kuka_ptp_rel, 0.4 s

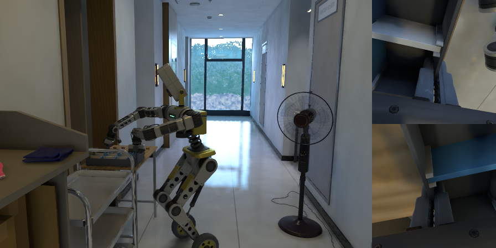R joints 81 69 -103 87 72 -58 -122, 487 -460 715, 25 -16 -95, 53 85 0, 4. L joints 74 -11 -98 81 71 -90 -28, 341 -116 716, 7 12 -99, -85 53 0, 4. Torso joints 291. Base. Camera 940 1934 1312, -43 -89 -15, -90 43 0

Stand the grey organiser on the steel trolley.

R: PTP_REL {A1 6.76, A2 2.83, A3 1.76, A4 3.97, A5 2.42, A6 -7.81, A7 -1.71}
R: GRIP(0.0)
L: PTP_REL {A1 6.15, A2 0.32, A3 4.78, A4 3.44, A5 5.60, A6 -4.85, A7 1.35}
L: GRIP(0.1)
SET_torso({t1 1.3})
